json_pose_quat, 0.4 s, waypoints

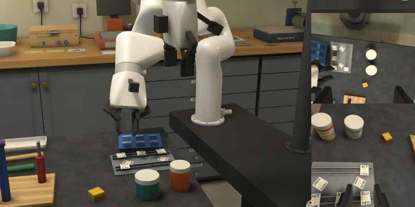R 458 -42 102, 21 58 -79, 98 -15 14, 34. L 374 115 302, 0 0 -100, 0 100 0, 89. Camera 747 982 536, -32 -89 -33, -94 34 0
{"right": {"position": [0.458, -0.042, 0.102], "rotation": [0.155, -0.703, -0.632, -0.286], "gripper": 0.034}, "left": {"position": [0.374, 0.115, 0.302], "rotation": [0.000, 0.000, 1.000, 0.000], "gripper": 0.089}}

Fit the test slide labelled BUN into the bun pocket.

{"right": {"position": [0.464, -0.018, 0.037], "rotation": [0.176, -0.820, -0.425, -0.341]}}
